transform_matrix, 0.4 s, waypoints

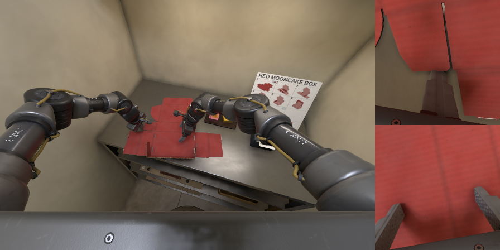R 583 38 868, 1 40 -92, 100 -3 0, 96. L 625 280 867, 27 1 -96, -87 43 -24, 0. Base. Head 0 54. Camera 118 1 1592, 58 0 -81, 0 -100 0
right matrix: 0.029 1.000 0.011 0.583 0.915 -0.031 0.403 0.038 0.403 -0.002 -0.915 0.868; gripper: 0.096
left matrix: -0.411 -0.870 0.273 0.625 -0.902 0.431 0.013 0.280 -0.129 -0.241 -0.962 0.867; gripper: 0.000
base: 0.000 0.000 0.000
head: -0.001 0.950

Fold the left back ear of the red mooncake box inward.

right matrix: 0.032 0.999 -0.016 0.578 0.915 -0.022 0.403 0.039 0.402 -0.028 -0.915 0.852
left matrix: -0.228 -0.914 0.337 0.624 -0.971 0.238 -0.011 0.272 -0.070 -0.330 -0.941 0.871
head: 0.002 0.949
